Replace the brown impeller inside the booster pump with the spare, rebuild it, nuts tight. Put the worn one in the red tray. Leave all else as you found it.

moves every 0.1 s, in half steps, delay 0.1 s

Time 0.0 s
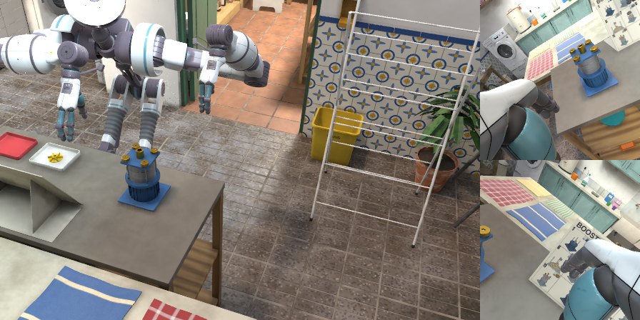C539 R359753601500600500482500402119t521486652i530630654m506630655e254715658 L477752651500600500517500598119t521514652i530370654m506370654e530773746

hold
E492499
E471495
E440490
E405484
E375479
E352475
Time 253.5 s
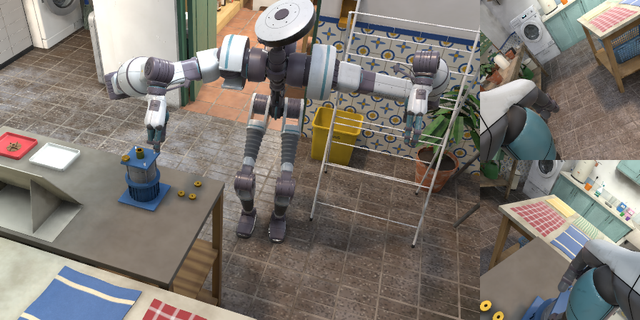C539 R439757583499600499482499402023t521528653i522588655m509554593e383760687 L664752608500600500518500598119t521514652i530370654m506370654e719772704

R588562529503504499500
R583570526503504499500
R575580524501504498500
R565588522500504500500e509534491
R553594519500504500500e508534497
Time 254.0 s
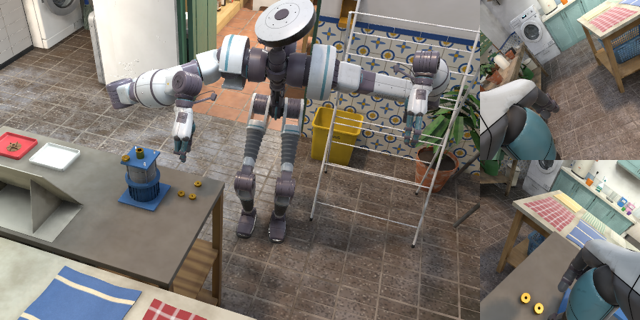C539 R460774590500600500478500402023t521528653i522588655m509554593e385768683 L664752608500600500518500598119t521514652i530370654m506370654e719772704

R542596513e507536503
R529590509501502498500e506536512
R517578506501502498500e504530515
R507560503e501522516
R504544502e500514513
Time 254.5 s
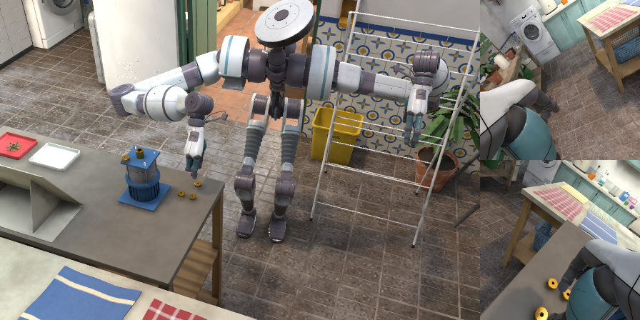C539 R468796592500600500475500403023t521528653i522588655m509554593e387776684 L664752608500600500518500598119t521514652i530370654m506370654e719772703

R499528502
R500512500
hold
hold
hold
R499514502t500501500
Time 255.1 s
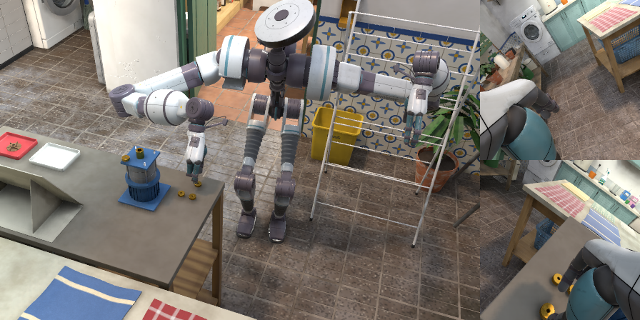C539 R469801593500600500475500403023t521528653i522588655m509554593e387778686 L664752608500600500518500598119t521514652i530370654m506370654e719772703

R498528504
R500540504
R499540502
R501536503
R500524500
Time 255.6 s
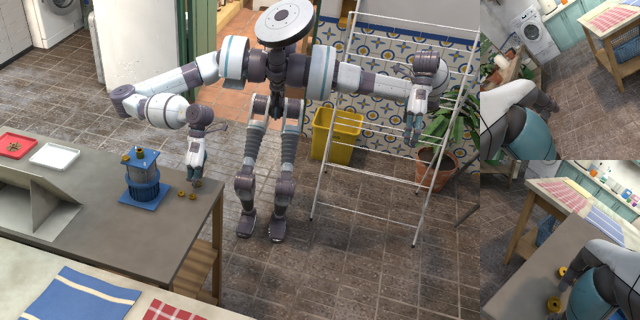C539 R468808593500600500476500403022t521529653i522588655m509554593e387781688 L664752608500600500518500598119t521514652i530370654m506370654e719772703

R502512501
R500504500
hold
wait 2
Rt500504500i500497500
Rt500505500i500495500
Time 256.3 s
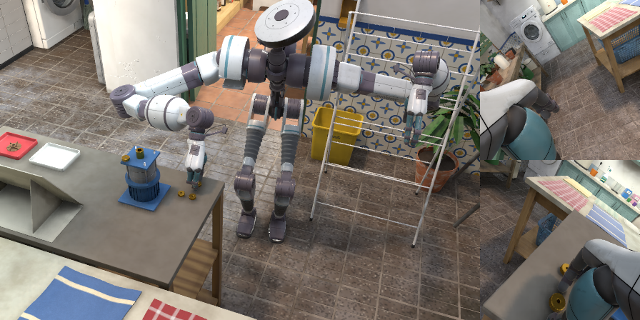C539 R468811593500600500476500403022t521529653i522588655m509554593e387782690 L664752608500600500518500598119t521514652i530370654m506370654e719772703

Rt500505500
Rt500505500i501495500
Rt500504500i501495500
Rt500504500i501495500
Rt500501500i500499500
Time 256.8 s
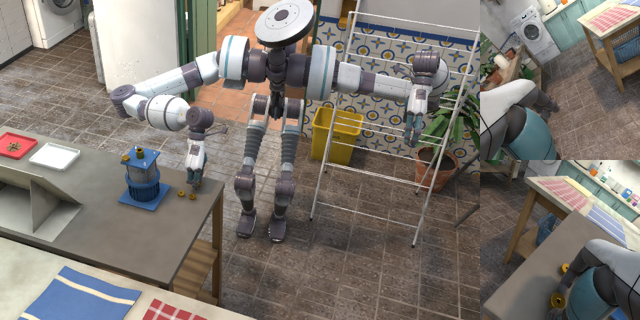C539 R468811593500600500475500403012t521535654i523581655m509554593e387782690 L664752608500600500518500598119t521514652i530370654m506370654e719772703

Rt500506498i500495498m500500499
Rt501511497i501490497m500499496
Rt501514496i502486496
R500498500m500500496
R500496500m500500496
